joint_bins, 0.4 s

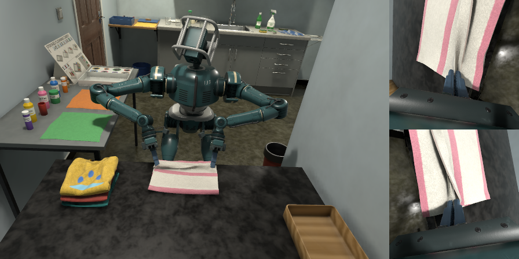R joints 86 61 -100 123 -128 48 -20, 484 -171 765, 56 32 -76, 80 1 60, 4. L joints 92 39 -107 123 -136 68 4, 476 94 761, 60 -14 -79, -79 0 -61, 4. Torso joints 220. Base. Camera 1429 -74 1540, -85 6 -52, 2 100 8

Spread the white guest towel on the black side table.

128 128 128 128 128 128 128 0 129 129 129 133 129 132 130 0 128 128 128 128
